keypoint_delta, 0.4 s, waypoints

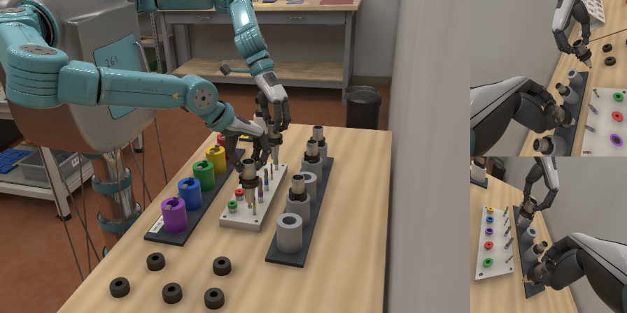R -3 482 859, 1 100 0, 91 -1 41, 21, tips 15 28 124, 24 63 125, 5 67 125. L 71 473 1046, 1 100 0, -56 0 83, 22, tips 15 -27 124, 25 -65 125, 7 -65 125. Base. Camera 702, -3 47 88, 100 6 0

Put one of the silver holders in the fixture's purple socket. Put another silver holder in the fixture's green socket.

R404501533518499498477499504t502528489i498487496m500484493 L417500528515501491483501508t504470489i497516495m499514494 B500500500
